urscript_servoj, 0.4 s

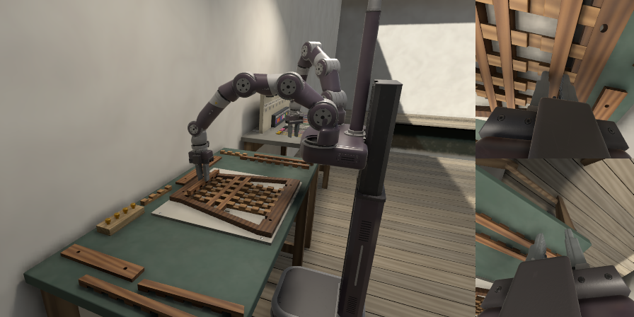R joints 46 23 24 115 0 17 -1, 284 -417 132, 0 0 -100, -70 -71 0, 34. L joints 7 52 26 60 -1 47 84, 527 250 70, -11 0 -99, 99 0 -11, 21. Torso joints 803. Base. Camera -51 1269 566, 36 -87 -33, -92 -38 1
servoj([0.7977, 0.4083, 0.4161, 2.0123, 0.0004, 0.3000, -0.0175]) # right
rq_move(162) # right
servoj([0.1242, 0.9051, 0.4579, 1.0553, -0.0220, 0.8273, 1.4588]) # left
rq_move(198) # left
set_torso([0.803])
set_base([0.000, 0.000, 0.0000])

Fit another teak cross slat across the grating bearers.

servoj([0.1159, 0.9399, 0.4602, 1.0366, -0.0205, 0.8092, 1.4663]) # left
rq_move(255) # left
